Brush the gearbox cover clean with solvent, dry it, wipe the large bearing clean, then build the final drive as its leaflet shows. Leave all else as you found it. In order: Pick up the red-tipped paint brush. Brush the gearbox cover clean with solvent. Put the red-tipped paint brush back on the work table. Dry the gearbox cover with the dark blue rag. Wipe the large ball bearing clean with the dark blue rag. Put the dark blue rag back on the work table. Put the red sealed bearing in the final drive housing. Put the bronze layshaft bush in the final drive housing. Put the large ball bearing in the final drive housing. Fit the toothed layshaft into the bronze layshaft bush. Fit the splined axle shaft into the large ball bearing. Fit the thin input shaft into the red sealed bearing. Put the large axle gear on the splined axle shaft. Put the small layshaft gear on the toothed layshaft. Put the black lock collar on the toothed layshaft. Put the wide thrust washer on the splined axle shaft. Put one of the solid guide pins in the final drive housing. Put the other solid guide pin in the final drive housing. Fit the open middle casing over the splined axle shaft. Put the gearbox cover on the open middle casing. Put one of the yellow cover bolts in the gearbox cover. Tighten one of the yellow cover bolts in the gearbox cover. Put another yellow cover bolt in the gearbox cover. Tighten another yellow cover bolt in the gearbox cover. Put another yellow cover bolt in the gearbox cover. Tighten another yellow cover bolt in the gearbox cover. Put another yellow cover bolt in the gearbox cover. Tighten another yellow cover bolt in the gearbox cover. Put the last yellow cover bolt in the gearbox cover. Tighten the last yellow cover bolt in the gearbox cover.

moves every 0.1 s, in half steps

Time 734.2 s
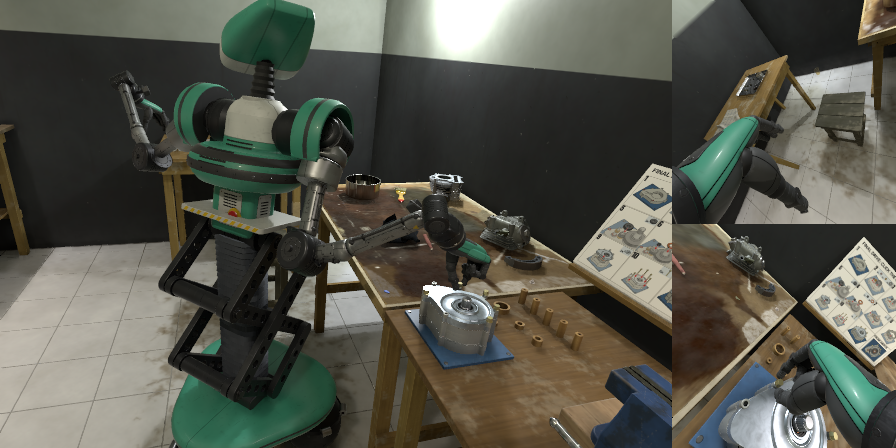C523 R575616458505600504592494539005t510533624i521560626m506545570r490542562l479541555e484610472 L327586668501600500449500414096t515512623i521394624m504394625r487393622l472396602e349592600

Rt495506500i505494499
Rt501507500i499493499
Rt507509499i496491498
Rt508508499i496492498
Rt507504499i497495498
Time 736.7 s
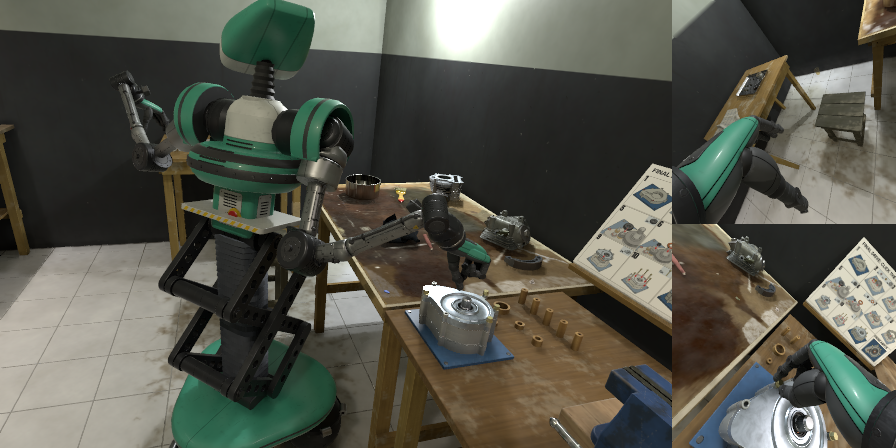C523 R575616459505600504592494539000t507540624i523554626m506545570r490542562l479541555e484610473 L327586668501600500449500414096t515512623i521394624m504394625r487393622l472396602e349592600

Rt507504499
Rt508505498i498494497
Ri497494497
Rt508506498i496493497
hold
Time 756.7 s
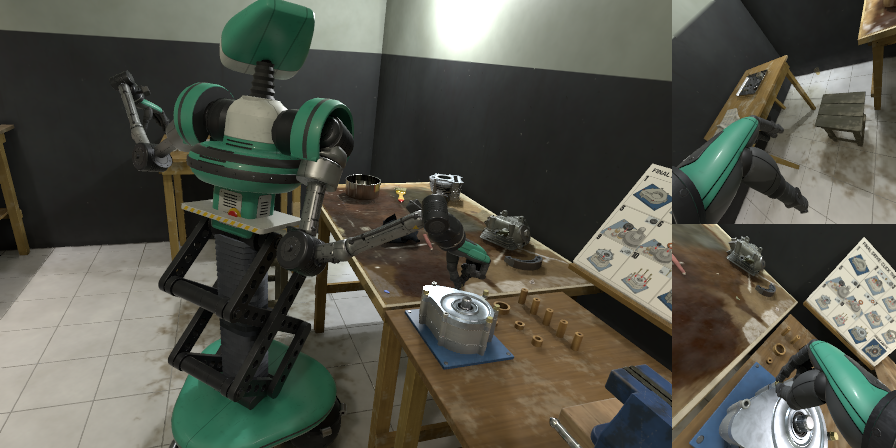C523 R575617459505600504592494539000t514540623i518554625m506545570r490542562l479541555e484610473 L327586668501600500449500414096t515512623i521394624m504394625r487393622l472396602e349592600

Rt504506498
Rt501496501i499503501
Rt501493501i499506501
Rt500493500i499506500
Rt497495500i502504500
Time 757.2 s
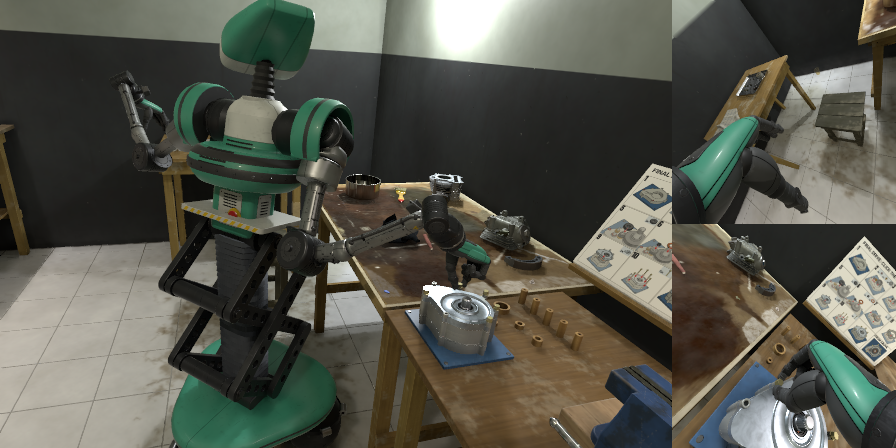C523 R575617458505600504592494539003t516534624i516559626m506545570r490542562l479541555e484610473 L327586668501600500449500414096t515512623i521394624m504394625r487393622l472396602e349592600

Rt493499500i506501500
Rt490503500i509497500
Rt491506500i509495500
Rt496506500i504494500
Rt502507499i498493499
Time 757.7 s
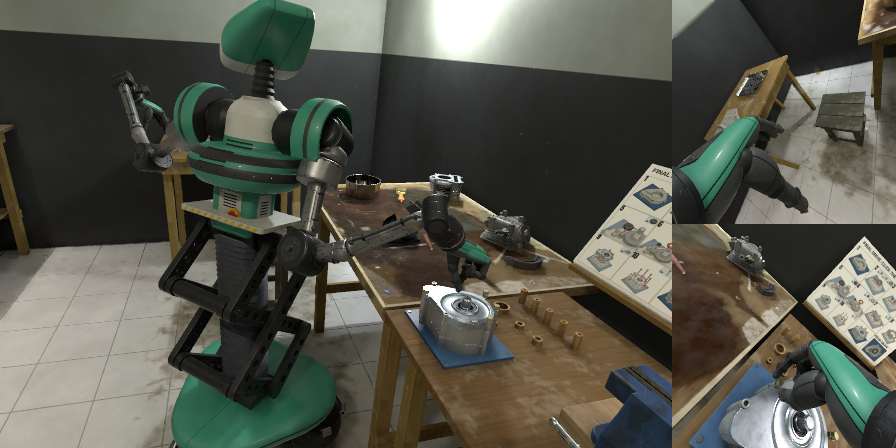C523 R575617458505600504592494539000t505537624i527556626m506545570r490542562l479541555e484610473 L327586668501600500449500414096t515512623i521394624m504394625r487393622l472396602e349592600

Rt507508499i495491498
Rt508506499i496494498
hold
Ri498498499
Rt505502499i498498499
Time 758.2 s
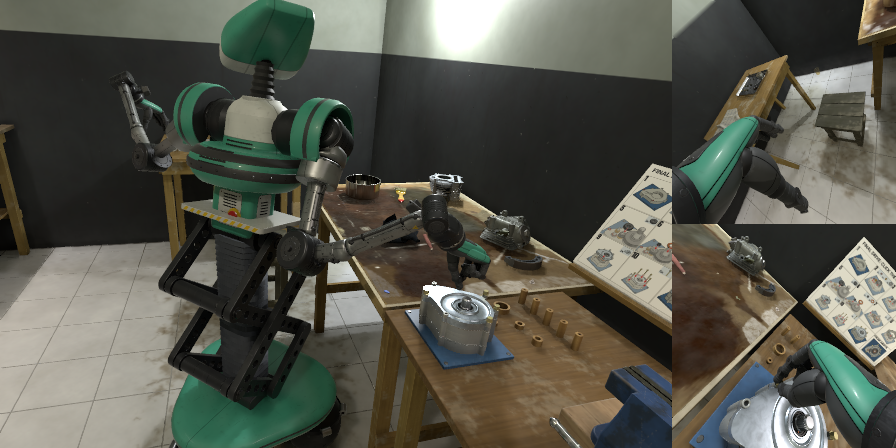C523 R575617459505600504592494539000t510542623i522551625m506545570r490542562l479541555e484610473 L327586668501600500449500414096t515512623i521394624m504394625r487393622l472396602e349592600

Rt506503499i497498499
hold
Rt505505498i497497498
Rt504505498
hold
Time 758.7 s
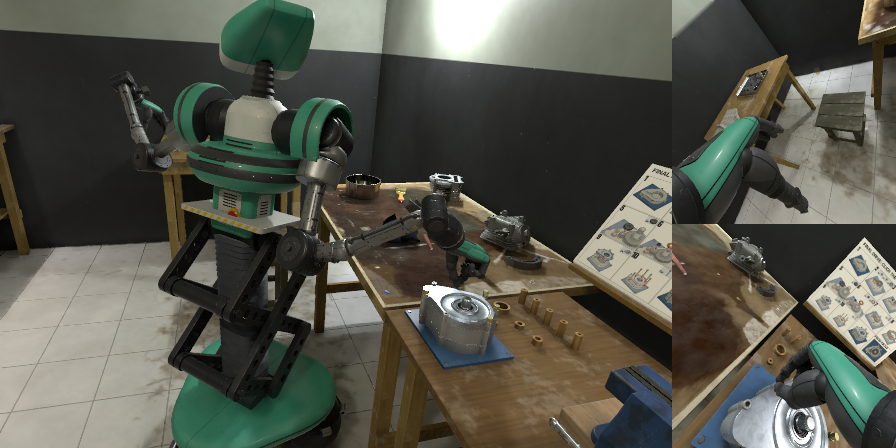C523 R575617459505600504592494539000t516540623i518553625m506545570r490542562l479541555e484610473 L327586668501600499449500414096t515512623i521394624m504394625r487393622l472396602e349592600

Rt500496500i498504501
Rt499494500i498506501
Rt498492501i498507501
Rt497495500i500504500
R500500500t494498500i505502500
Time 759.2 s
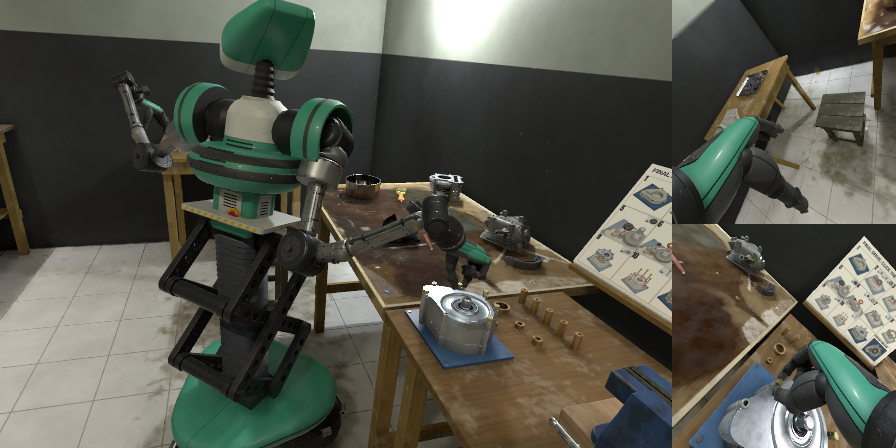C523 R575617458505600504592494539004t516533624i516560626m506545570r490542562l479541555e484610473 L327586668501600500449500414096t515512623i521394624m504394625r487393622l472396602e349592600

Rt491502500i509499500
Rt490504500i510496500
Rt494506500i506494500
Rt500507500i500493499
Rt505508499i496492498
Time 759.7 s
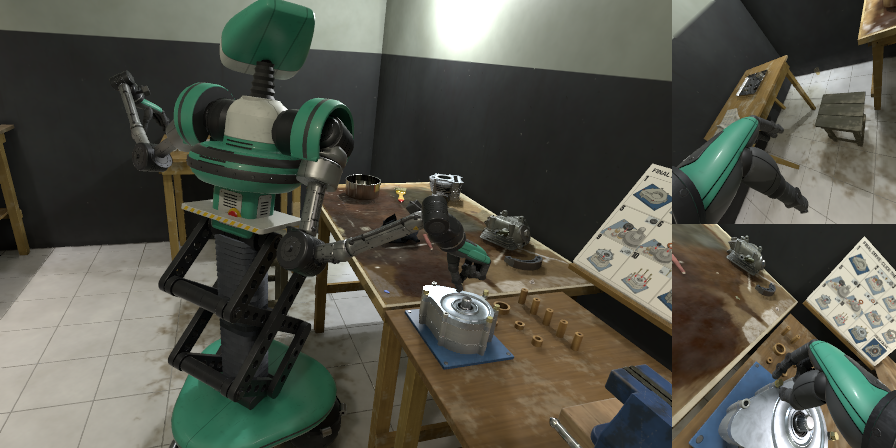C523 R575617458505600504592494539000t505538624i526555626m506545570r490542562l479541555e484610473 L327586668501600500449500414096t515512623i521394624m504394625r487393622l472396602e349592600

Rt507508499i495491498
Rt507505499i496494498
hold
Rt505502499
Rt505503499i498497499
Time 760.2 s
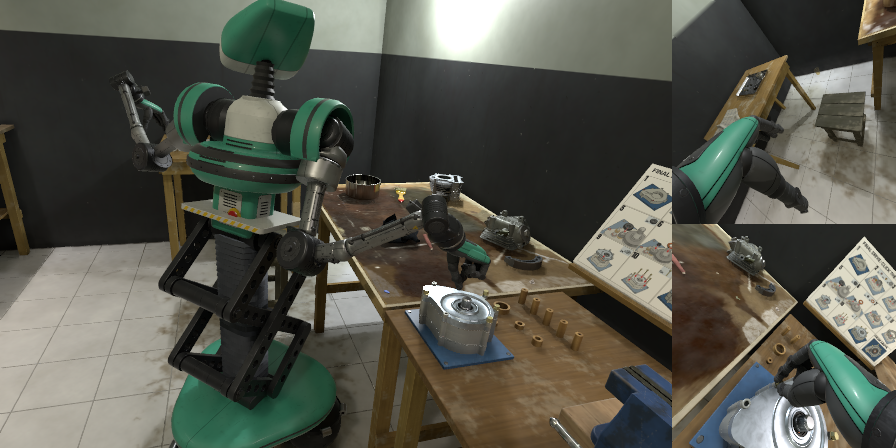C523 R575617459505600504592494539000t511542624i522552625m506545570r490542562l479541555e484610473 L327586668501600500449500414096t515512623i521394624m504394625r487393622l472396602e349592600

Rt505503498i497497498
Rt506504498i497496498
Ri498495498
Rt505505498i498495498
hold
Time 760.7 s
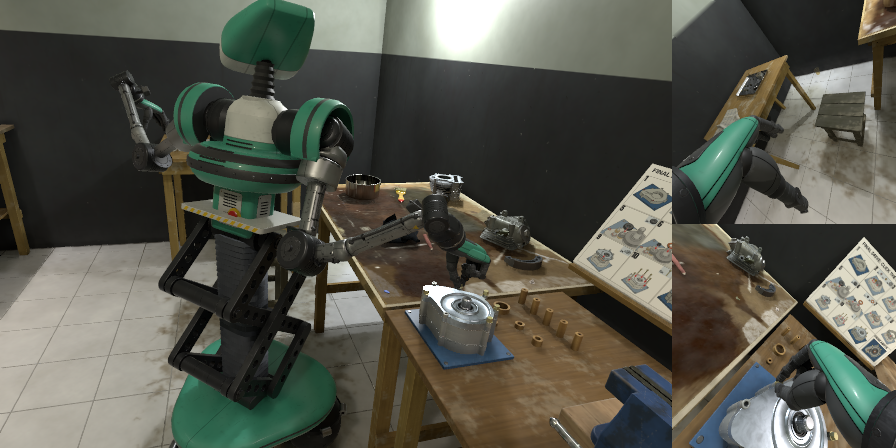C523 R575617459505600504592494539000t515539623i517554625m506545570r490542562l479541555e484610473 L327586668501600500449500414096t515512623i521394624m504394625r487393622l472396602e349592600

Rt501496501i498504501
Rt500493501i499506501
Ri500506500
Rt497496500i503504500
Rt492500500i507500500
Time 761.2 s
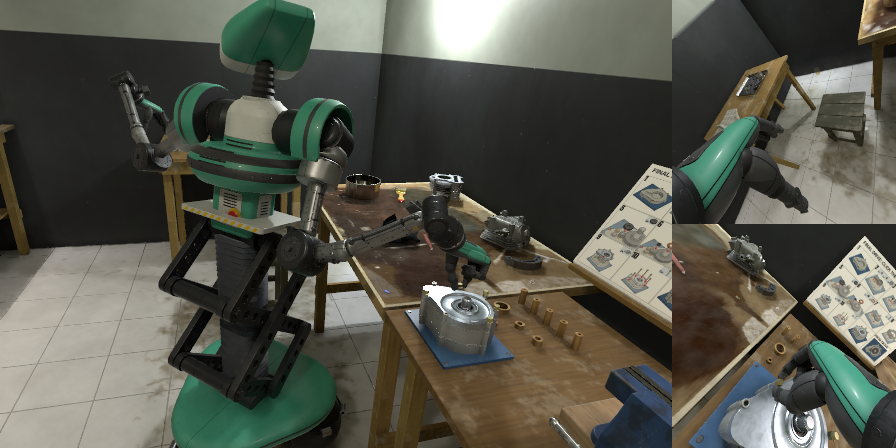C523 R575617458505600504592494539005t515533624i517560626m506545570r490542562l479541555e484610473 L327586668501600500449500414096t515512623i521394624m504394625r487393622l472396602e349592600

Rt489504500i509497500
Rt491505500i508495500
Rt498506499i503494499
Rt504508499i498492499
Rt507509499i495491498
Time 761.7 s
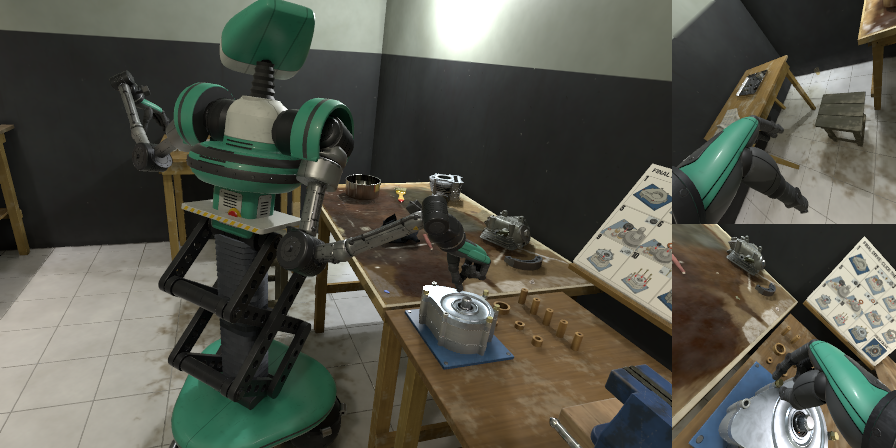C523 R575617458505600504592494539000t506539623i526554626m506545570r490542562l479541555e484610473 L327586668501600500449500414096t515512623i521394624m504394625r487393622l472396602e349592600

Rt508505500i496494499
hold
Rt506502499i498499499
Rt506502499
Rt505504498i497498498
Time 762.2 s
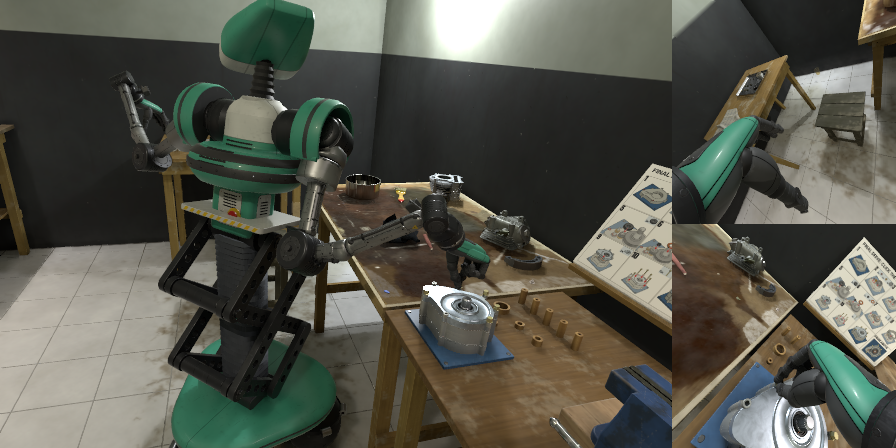C523 R575616459505600504592494539000t513541624i521551625m506545570r490542562l479541555e484610473 L327586668501600500449500414096t515512623i521394624m504394625r487393622l472396602e349592600

Rt504504498
Rt504504498i497497498
hold
Rt503505498
Rt500497501i498505502
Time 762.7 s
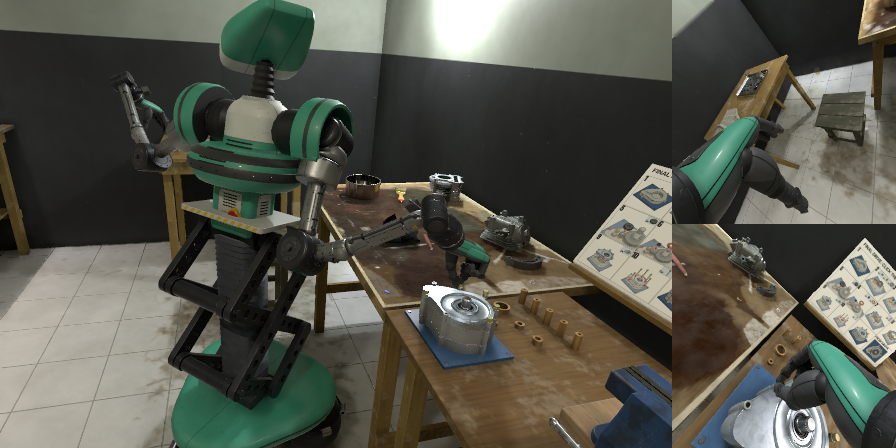C523 R575617459505600504592494540000t516539623i518552624m506545570r490542562l479541555e484610473 L327586668501600499449500414096t515512623i521394624m504394625r487393622l472396602e349592600

R503502494500502500500t500495500i498508501
Rt499493500i498509501
Rt497496500i501504500
Rt493499500i505501500
Rt490503500i509497500
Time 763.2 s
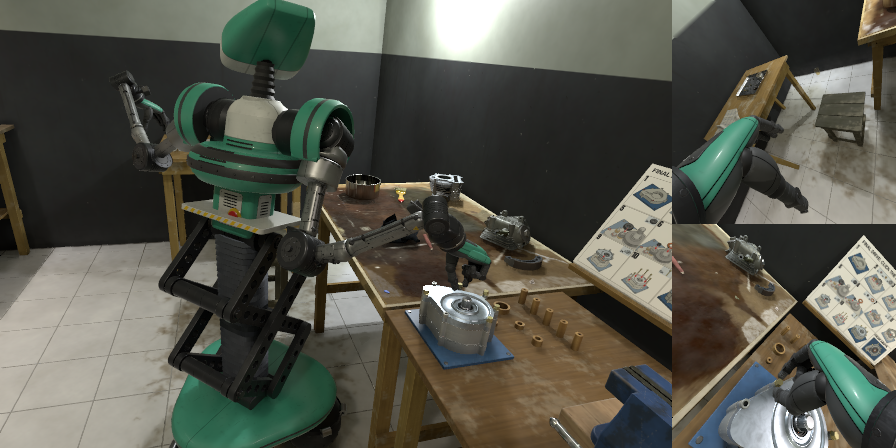C523 R575617458505600504592494539006t513532624i518561626m506545570r490542562l479541555e484610473 L328586668501600500449500414096t515512623i521394624m504394625r487393622l472396602e349592600

Rt490505500i509495500
Rt495506500i505495500
Rt502507499i500493499
Rt507508499i496491498
Rt507508499i495491498
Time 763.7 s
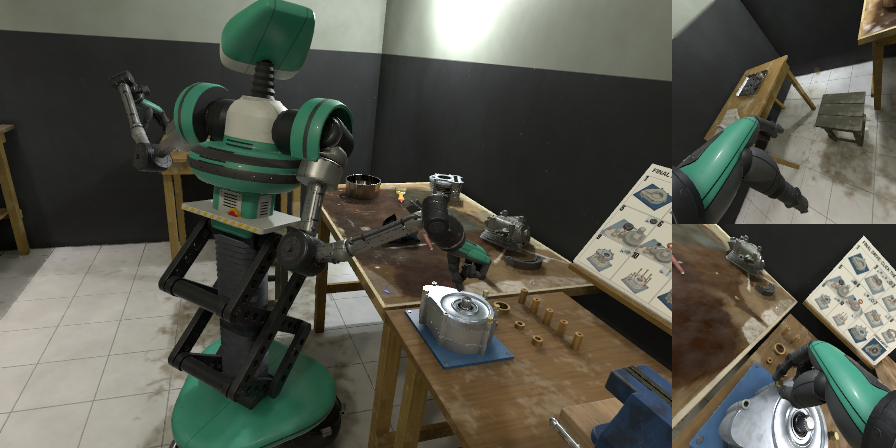C523 R575617459505600504592494539000t507540624i525553625m506545570r490542562l479541555e484610473 L327586668501600500449500414096t515512623i521394624m504394625r487393622l472396602e349592600

Rt507504500i496495499
hold
R501502499t506502499i498499499
Rt506503498
Rt507504498i498498498
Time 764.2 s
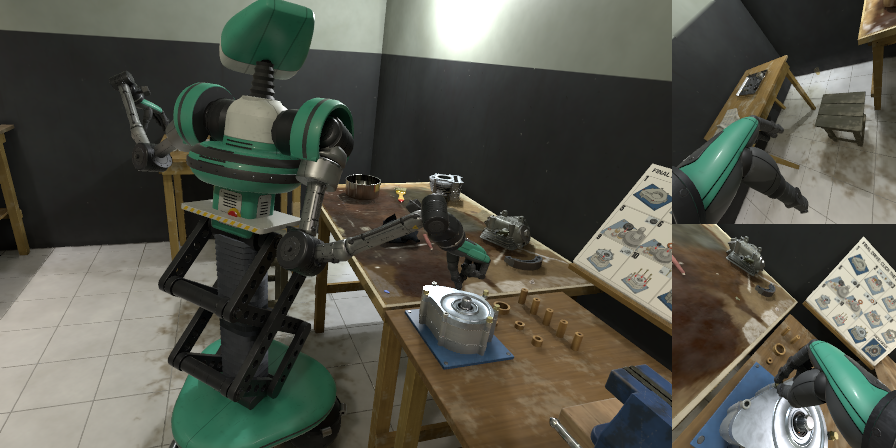C523 R575617459505600504592494539000t511540624i521552625m506545570r490542562l479541555e484610473 L327586668501600500449500414096t515512623i521394624m504394625r487393622l472396602e349592600

Ri498497498
Rt504505498i497496498
Rt503505498
hold
Rt500495500i499506501
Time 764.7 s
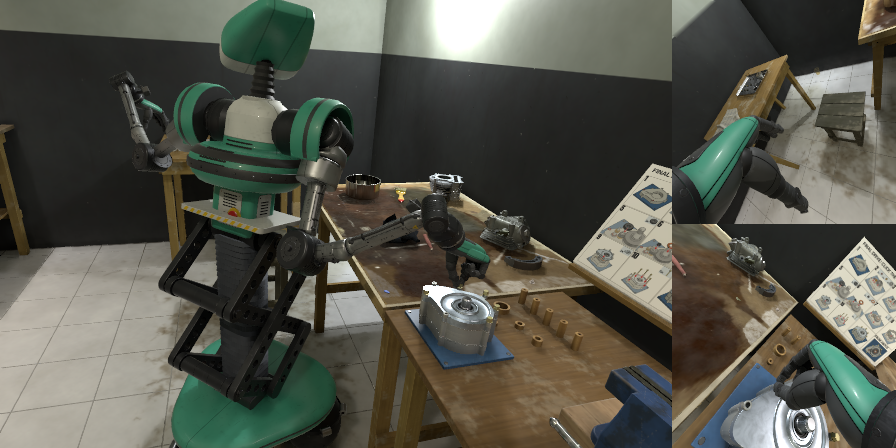C523 R575617459505600504592494539000t518540623i517553625m506545570r490542562l479541555e484610473 L327586668501600499449500414096t515512623i521394624m504394625r487393622l472396602e349592600

Rt499492501i499509501
Rt497493501
Rt494496500i503503500
Rt491501500i508499500
Rt490504500i510496500
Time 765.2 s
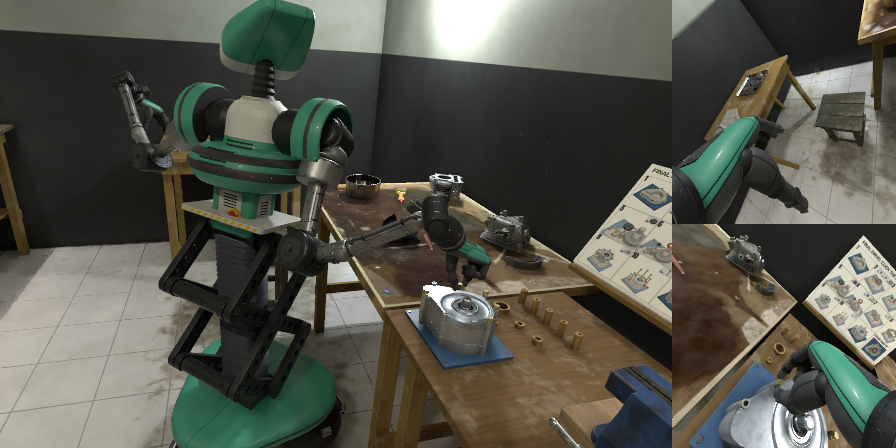C523 R575617458505600504592494539005t512533624i520560626m506545570r490542562l479541555e484610473 L327586668501600500449500414096t515512623i521394624m504394625r487393622l472396602e349592600

Rt493506500i507495500
Rt498507500i501494500
Rt505508499i497492498
Rt507508499i495491498
Rt507504499i496494498
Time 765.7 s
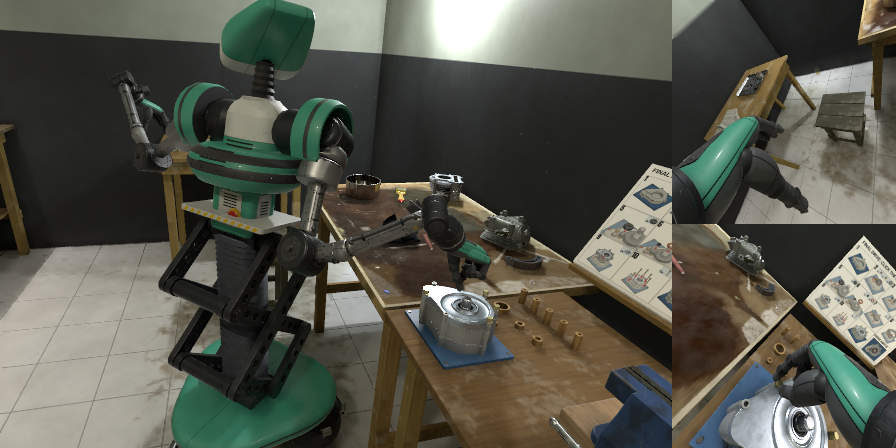C523 R575617459505600504592494539000t507541624i524553626m506545570r490542562l479541555e484610473 L327586668501600500449500414096t515512623i521394624m504394625r487393622l472396602e349592600

Rt507504499
Ri498498499
Rt505503499
Rt506504499i498497499
Rt506504498i497497498
Rt507504498
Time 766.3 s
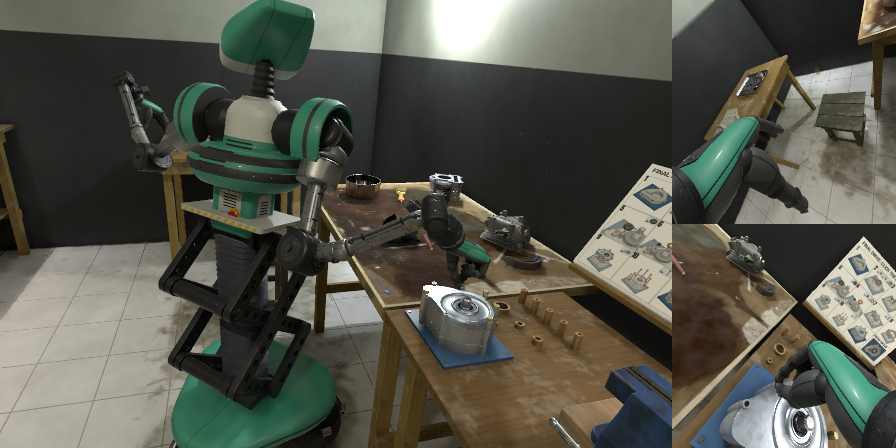C523 R575617459505600504592494539000t513540624i520552625m506545570r490542562l479541555e484610473 L327586668501600500449500414096t515512623i521394624m504394625r487393622l472396602e349592600

Ri498496498
Rt504505498
Rt500504499
Rt499499500i499502500
Rt498493501i498507501
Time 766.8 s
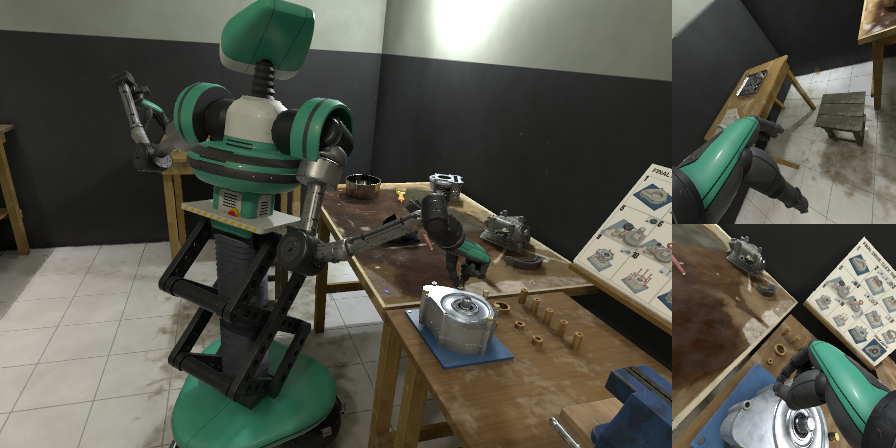C523 R575617459505600504592494539000t517539623i517554625m506545570r490542562l479541555e484610473 L327586668501600499449500414096t515512623i521394624m504394625r487393622l472396602e349592600

Rt499492501i498508501
Rt499494500
Ri500502500
Rt499499500i501501500
hold
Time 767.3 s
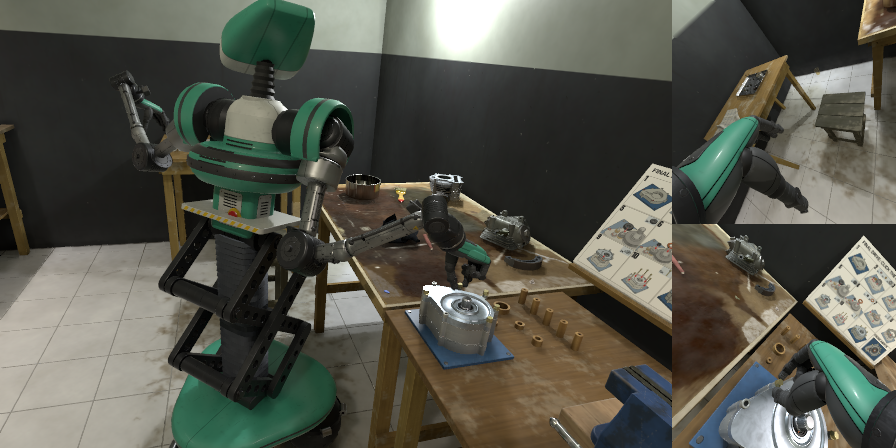C523 R575617458505600504592494539006t516532624i516560626m506545570r490542562l479541555e484610473 L327586668501600500449500414096t515512623i521394624m504394625r487393622l472396602e349592600

Ri499500500m500500501
Ri499501500m500499504r500500502l500500502
hold
Rm500499503r500500502
Rr500500502l500500502
Rr500499501
Rr500499501l500499501
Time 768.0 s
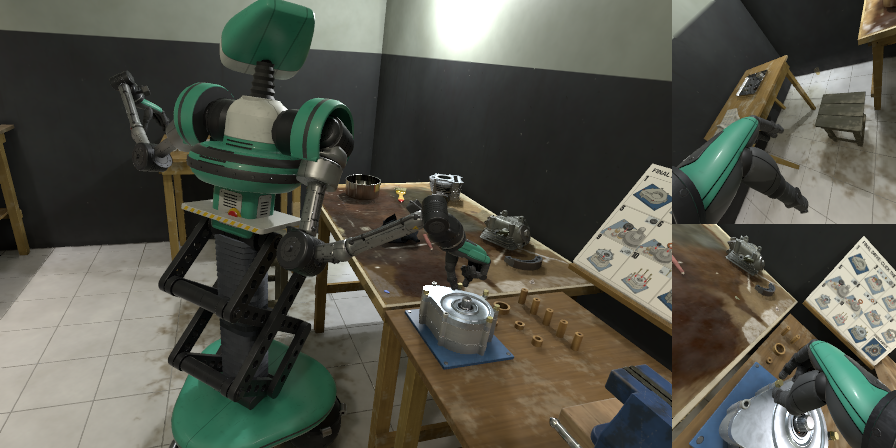C523 R575617459505600504592494539006t515531624i515562626m506543574r490540566l478540559e484610473 L327586668501600500449500414096t515512623i521394624m504394625r487393622l472396602e349592600

Rr500499501
hold
Rl501499501
Rt500502501i501496500
Rt500504500i501494500
Rt500505500i501494500
Rt500506500i500497500
Rt500501500i500497499
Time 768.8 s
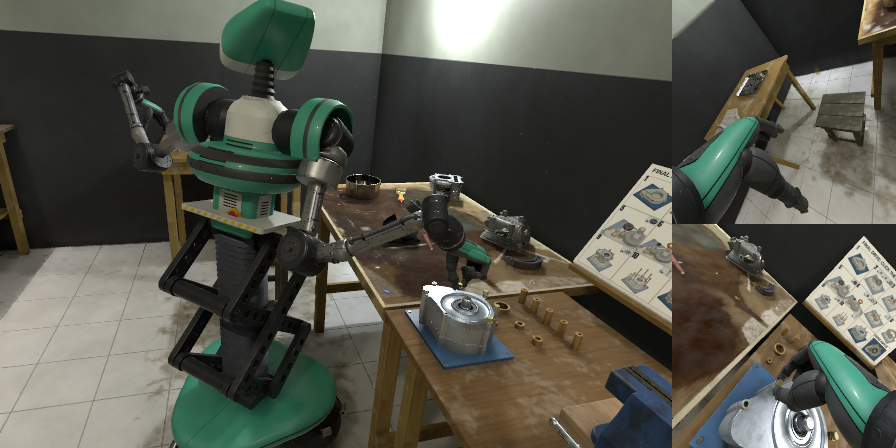C523 R575617459505600504592494539001t515535625i516558626m506543574r490540566l479539560e484610473 L327586668501600500449500414096t515512623i521394624m504394625r487393622l472396602e349592600

R499500501t500504498i501492497m500500499r500500499l500500499
Rt500507497i501489497m500500497r500500497l500500497
Rl501500497
Rm500500497r500500497
R499502499m500500497r500500497l501501497
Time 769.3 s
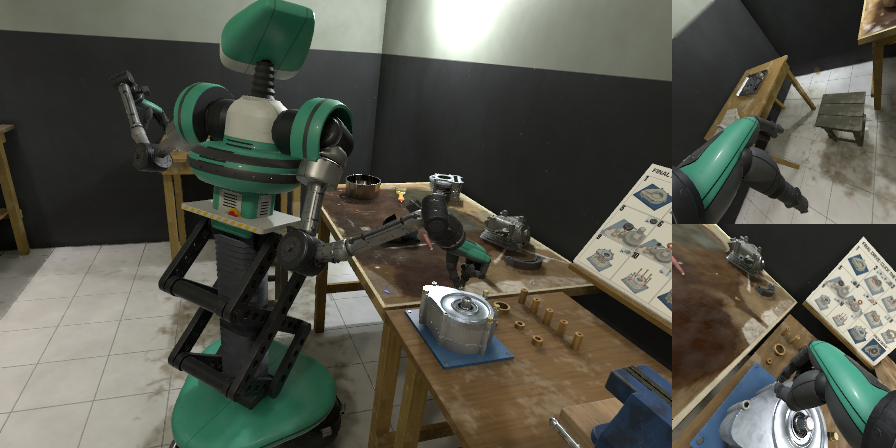C523 R575616459505600504592494539000t515539623i516554626m506544571r490540563l479539557e484610473 L327586668501600500449500414096t515512623i521394624m504394625r487393622l472396602e349592600

Rm500500497r500500497
Rm500500497r500500497
Rm500500497r500501497l500501498
Rm500500497
Rm500500497
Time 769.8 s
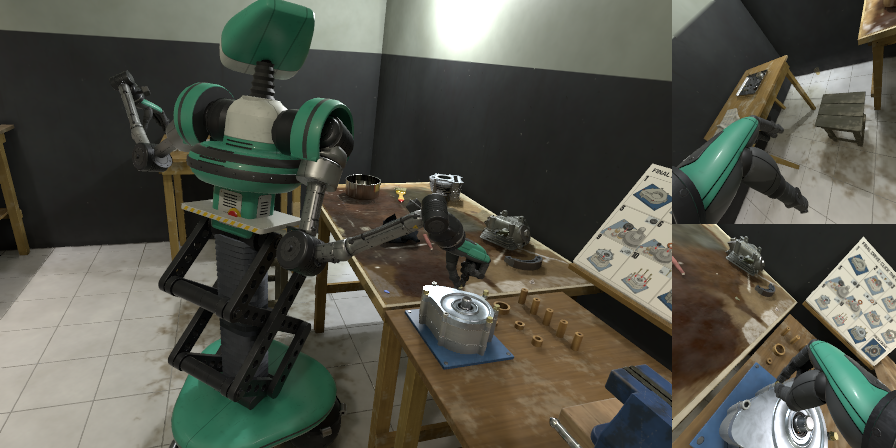C523 R575616459505600504592494539000t515539623i516554626m507544567r490541558l479540553e484610473 L327586668501600500449500414096t515512623i521394624m504394625r487393622l472396602e349592600

Rm500501498r500501499l500501499
hold
hold
hold
hold
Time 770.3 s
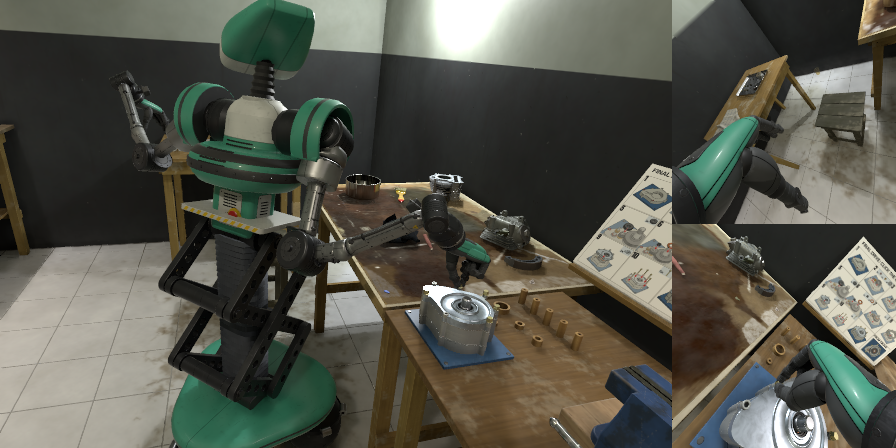C523 R575616459505600504592494539000t515539623i516554626m507545565r490542558l479541552e484610473 L327586668501600500449500414096t515512623i521394624m504394625r487393622l472396602e349592600

Rt501508498i502488496r499501499
Rt501510497i502487495m500500499l500500499
R500500500
Rt501510497i502486495m500500498r500500499
hold
hold
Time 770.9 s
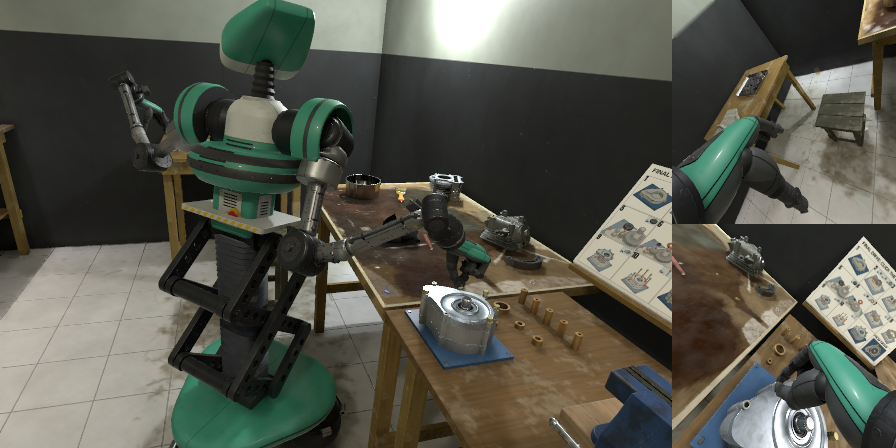C523 R575616459505600504592494539000t515540623i516553626m507545563r490543556l478541551e484610473 L327586668501600500449500414096t515512623i521394624m504394625r487393622l472396602e349592600

hold
hold
R501500499
Rt501511496i503485494
hold
R500498500
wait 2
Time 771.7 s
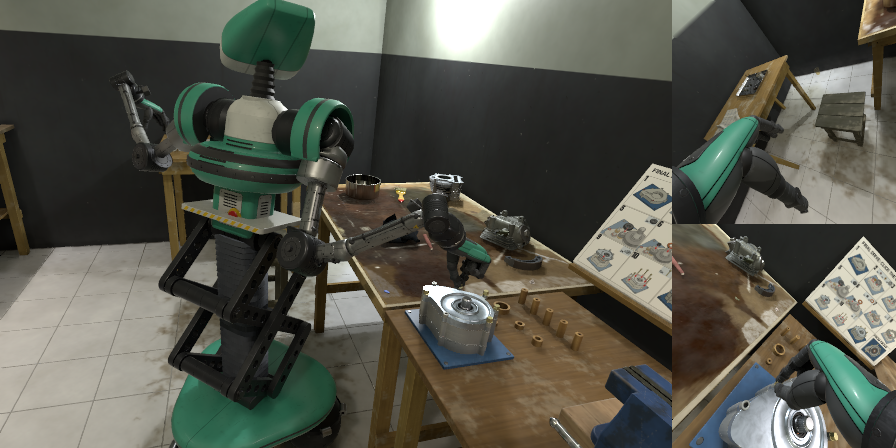C523 R575616459505600504592494539000t515539624i518553626m507545563r490543556l479541551e484610473 L327586668501600500449500414096t515512623i521394624m504394625r487393622l472396602e349592600

R500498500500506500500
R500498500501518501500
R500500500501528501500
R499500501501532501500
R499498499501532501500
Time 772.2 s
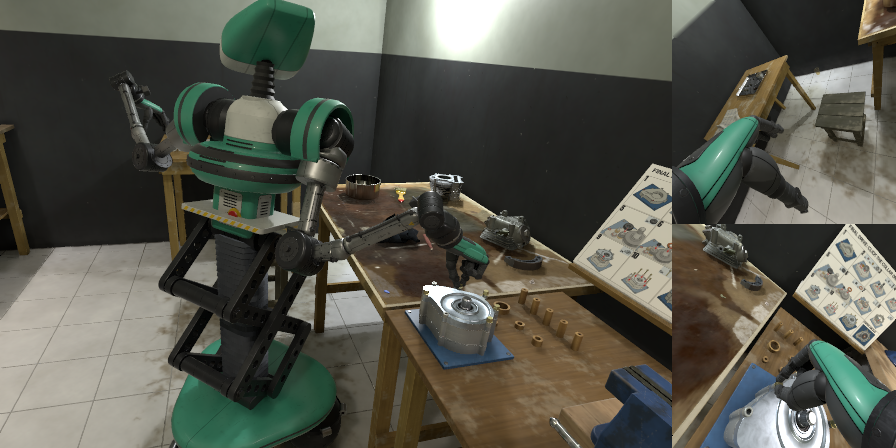C523 R575616459505600504597494522000t513537624i518554626m507545563r490543556l478541551e483611475 L327586668501600500449500414096t515512623i521394624m504394625r487393622l472396602e349592600

R499500499501532501500
R500500500501532501500t505512497i501486495
R500500500501532501500t505511497i500487495
R499500499501532501500t506507498i500491497
R499500499501532501500t506508498i500491497m500500502r500500501l500500501
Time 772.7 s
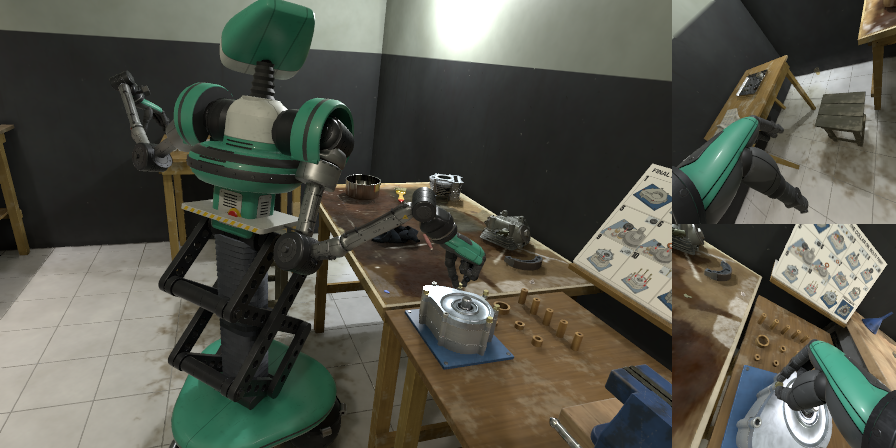C523 R575616459505600504600495493000t512536624i516555627m507545563r490543556l478541551e482614479 L327586668501600500449500414096t515512623i521394624m504394625r487393622l472396602e349592600

R499500499501532501500t506509498i501489497
R500498500501530501500t506508498i501490497
R500500500501530501500t506509498m500499501r500500501
R500500500501532501500t506510497i502488496
R499500501501532501500t507513496m500500499r500500499
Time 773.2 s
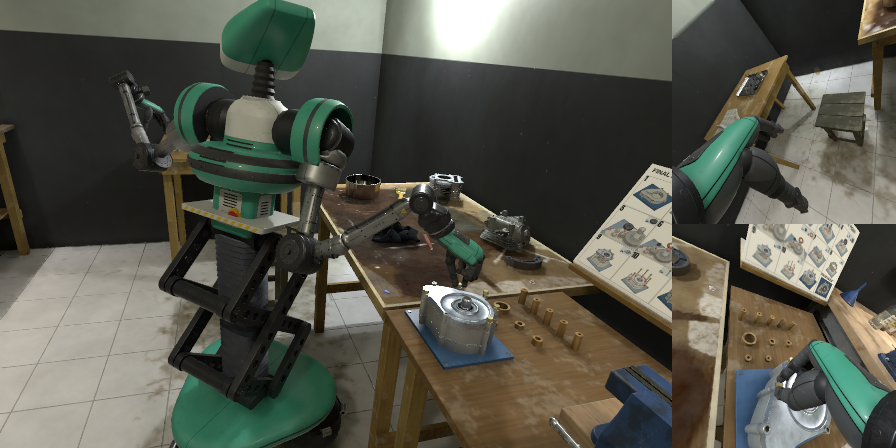C523 R575616459505600504594497465000t512535625i517554626m507544565r490543558l478541552e483616483 L328586668501600500449500414096t515512623i521394624m504394625r487393622l472396602e349592600

R499500501501532501500t507514496i502488496l500500499
R499500501501532501500t507515495i501487495
R500498500503532503500t508517495i501486495m500500499
R500498500501524501500t509517495r500501499
hold
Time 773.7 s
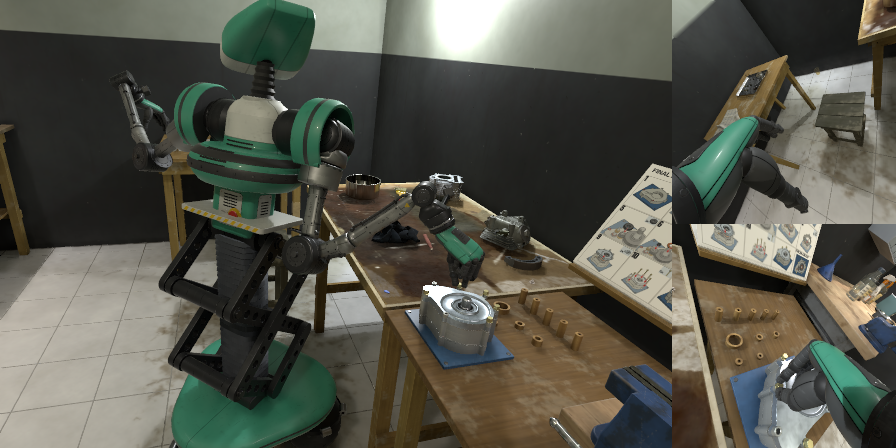C523 R576616459505600504581498441000t510535625i516553626m507545563r490543556l478541551e486618486 L328586668501600500449500414096t515512623i521394624m504394625r487393622l472396602e349592600

Ri502488495
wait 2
R500498500500500500500t506509498i501494498
Rt500501500i500501500
Rt500499500
Rt501499500i500502501
Rt501498500i499503501
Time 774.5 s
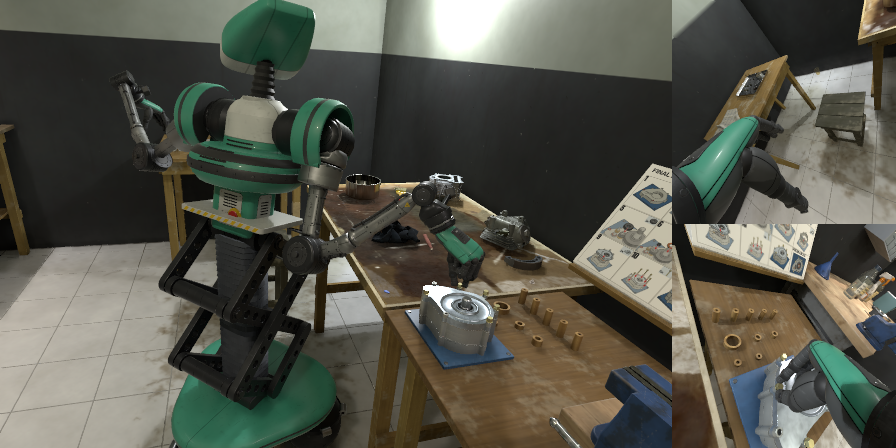C523 R576616459506600504580498440002t509532625i517554626m507545563r490543556l478541551e486618486 L327586668501600500449500414096t515512623i521394624m504394625r487393622l472396602e349592600

Rt501498500i499504501
Ri499504500
hold
Rt501502500i500501500
Ri500502500
Ri499503500
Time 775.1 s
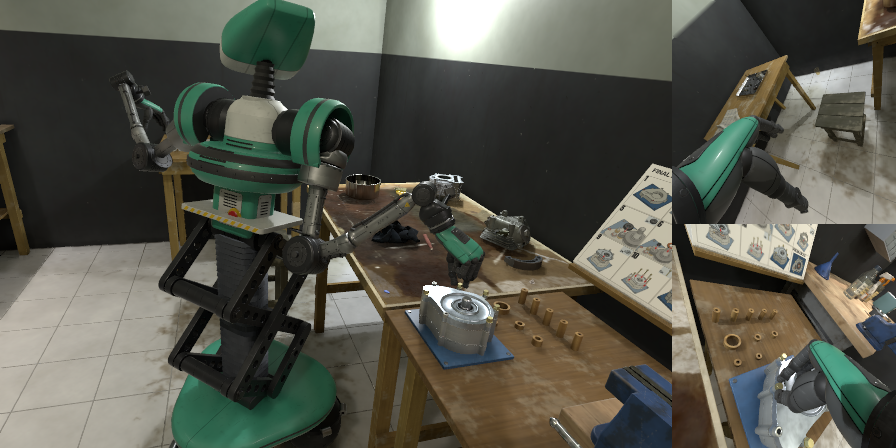C523 R576616459506600504580498440003t510532625i516555627m507545563r490543556l478541551e486618486 L327586668501600500449500414096t515512623i521394624m504394625r487393622l472396602e349592600

Rt500501500i499503499
Ri499504499
Rt500501500
Ri500501500
R500500500t500502499i500499501
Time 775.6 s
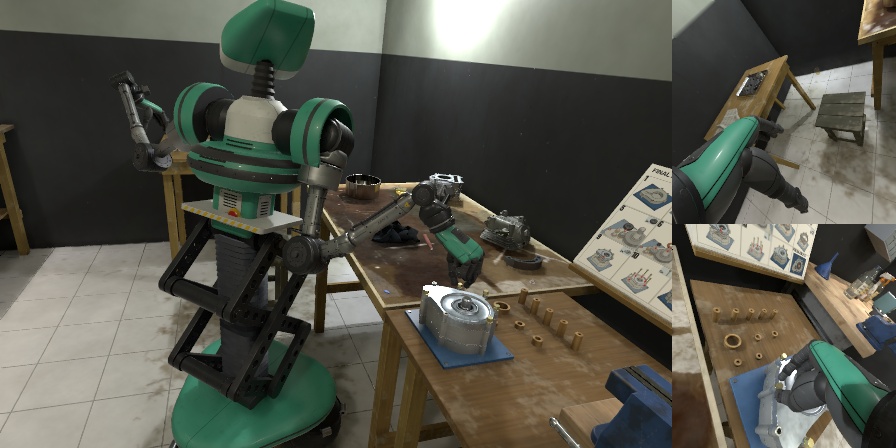C523 R576616459506600504580498440005t510532625i516559626m507545563r490543556l478541551e486618486 L327586668501600500449500414096t515512623i521394624m504394625r487393622l472396602e349592600

hold
hold
hold
R500500500500488500500
R499500499499466499500
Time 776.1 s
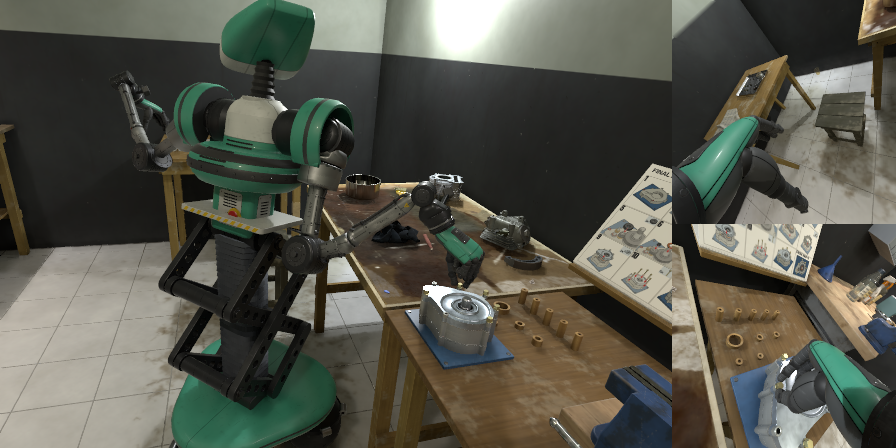C523 R576616459505600504584498445003t510533624i516557627m507545563r490543556l478541551e486618486 L327586668501600500449500414096t515512623i521394624m504394625r487393622l472396602e349592600

R500500497497452497500
R500500497497446497500
R500500497497444497500t501500500
R500498497497444497500
R500498497497444497500
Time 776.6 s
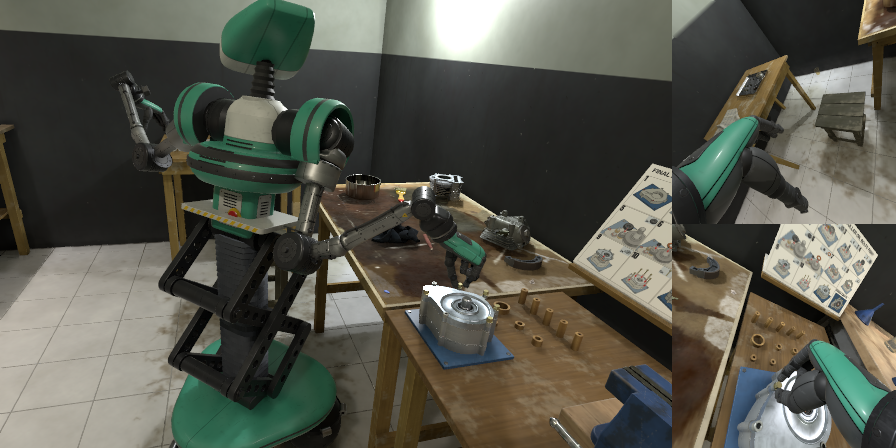C523 R576616459505600504600495492003t511533624i516557627m507545563r490543556l478541551e481614479 L327586668501600500449500414096t515512623i521394624m504394625r487393622l472396602e349592600

R500500497497440497500
R501500499497438497500t499501500
R501500499497438497500m500500501r500500501
R501500499497438497500t501501500i500502499m500500503r500499502l500499501
R501500499497436497500t503502500i500501499m500500504r500497504l501498505
